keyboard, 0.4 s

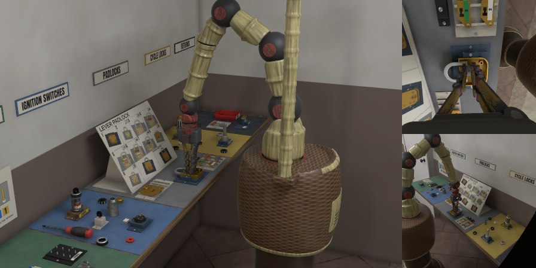R -49 850 1958, 1 100 0, 92 -1 -38, 10. Base. Camera 892, 0 34 94, 100 0 0

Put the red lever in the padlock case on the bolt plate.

> d18 r18 w41 e21 z40
